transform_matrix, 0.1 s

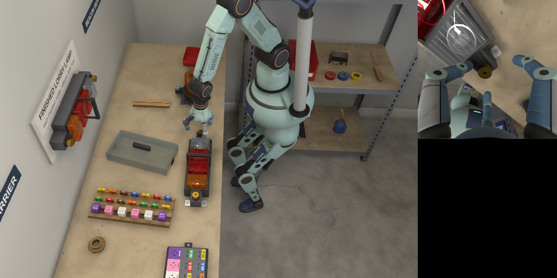R 325 156 69, 0 0 -100, 10 -100 0, 87, tips 0 -38 146, 51 29 147, -50 30 147. Base. Camera 538 1277 1323, -14 -64 -76, -98 21 0
matrix: 0.995 0.098 0.003 0.325 0.098 -0.995 0.003 0.156 0.003 -0.003 -1.000 0.069; gripper: 0.087; thumb: 0.000 -0.038 0.146; index: 0.051 0.029 0.147; middle: -0.050 0.030 0.147
base: 0.000 0.000 0.000

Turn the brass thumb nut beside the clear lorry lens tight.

matrix: 0.995 0.097 0.007 0.326 0.097 -0.995 0.000 0.163 0.007 0.001 -1.000 0.068; gripper: 0.142; thumb: 0.000 -0.098 0.138; index: 0.071 0.041 0.147; middle: -0.071 0.041 0.147
base: 0.000 0.000 -0.001
